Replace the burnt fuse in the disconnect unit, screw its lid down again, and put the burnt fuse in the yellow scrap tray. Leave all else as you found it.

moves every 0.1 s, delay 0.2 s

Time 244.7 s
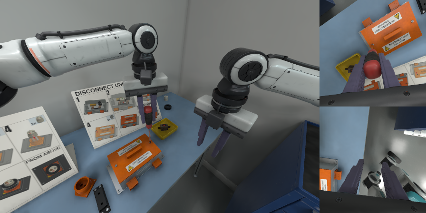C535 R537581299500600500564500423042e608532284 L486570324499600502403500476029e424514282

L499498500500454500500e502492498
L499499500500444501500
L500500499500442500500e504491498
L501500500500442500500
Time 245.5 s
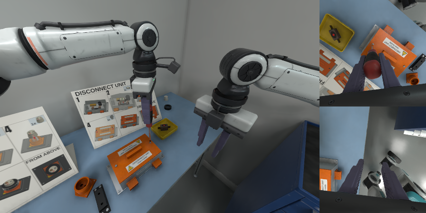C535 R537581299500600500564500423042e608532284 L486570324498600500500500400029e426510281

L500499500500442500500e503491496
L500500500499442500500
L500499500500442500500e502490496
L501500500500442500500
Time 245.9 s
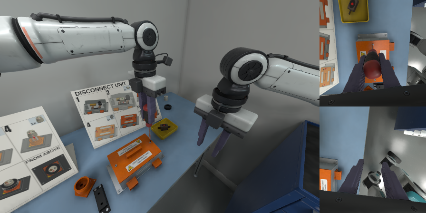C535 R537581299500600500564500423042e608532284 L486569324499600499578500437029e427506279

L501500500500442500500e502489494
L500500500500442500500
L500499500500442500500e502488492
L500500500500442499500
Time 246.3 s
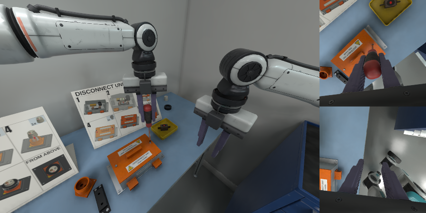C535 R537581299500600500564500423042e608532284 L486570324500600498598500522029e428502277

L501499500500442500500
L500499500500442500500e506487492
L500500500500442500500
L500500500500442500500e508486490
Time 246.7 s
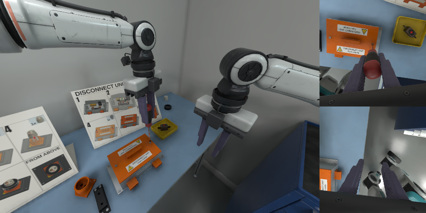C535 R537581299500600500564500423042e608532284 L486570324501600499544500590029e430498275

L500500501500446500500
L500499501501467500500
L500499500500489500500
L500500499500498500500
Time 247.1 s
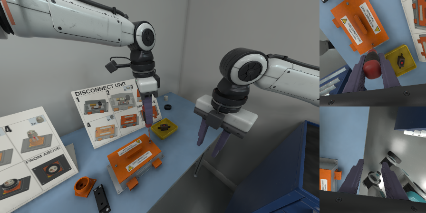C535 R537581299500600500564500423042e608532284 L486570324502600501465500594029e433492271

hold
hold
L500503501
L500506501500504500500
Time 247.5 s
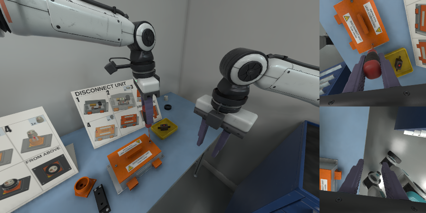C535 R537581299500600500564500423042e608532284 L486570324502600501461500592029e433491270

L500505500500525500500e496506504
L500503500500547500500e493510507
L499503500500557500500
L499503500500558500500e491513509
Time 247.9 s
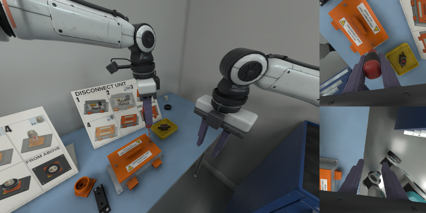C535 R537581299500600500564500423042e608532284 L486571324502600500486500599029e433492271

L499503500500558500500
L499503501500559500500e494513507
L499503501500559500500
L499503501500559500500
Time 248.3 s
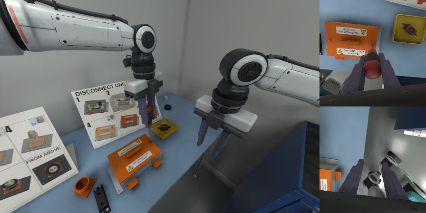C535 R537581299500600500564500423042e608532284 L486571324501600499568500573029e429498275

L499503501500559500500e497511506
L499503501501559500500
L500503501501559500500e497510504
L500503501500559500500
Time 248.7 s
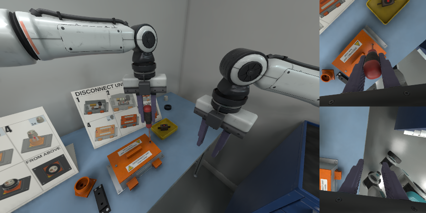C535 R537581299500600500564500423042e608532284 L486571324500600498600500493029e428504278

L500503501500559500500e497509504
L500503501501559499500
L500503501500559499500e495509503
L500503501500559500500
